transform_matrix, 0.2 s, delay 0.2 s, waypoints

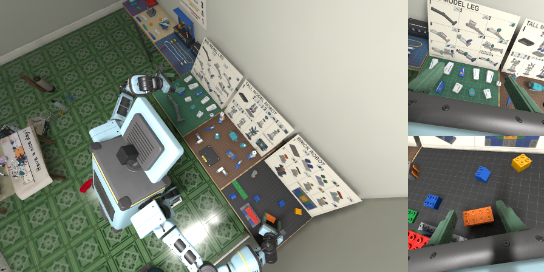R 547 -628 63, 65 30 -70, 41 -91 0, 72. L 555 301 322, 82 -1 -58, -1 -100 0, 110. Base. Camera 313 -361 1223, 18 30 -94, 81 -58 -4
right matrix: 0.634 0.411 0.655 0.547 0.285 -0.912 0.296 -0.628 0.718 -0.001 -0.696 0.063; gripper: 0.072
left matrix: 0.576 -0.009 0.818 0.555 -0.002 -1.000 -0.009 0.301 0.818 0.003 -0.576 0.322; gripper: 0.110
base: 0.000 0.000 0.000

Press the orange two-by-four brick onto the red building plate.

right matrix: 0.636 0.407 0.655 0.551 0.285 -0.913 0.291 -0.624 0.717 0.001 -0.697 0.026
left matrix: 0.573 -0.010 0.819 0.555 -0.002 -1.000 -0.010 0.300 0.819 0.004 -0.573 0.322
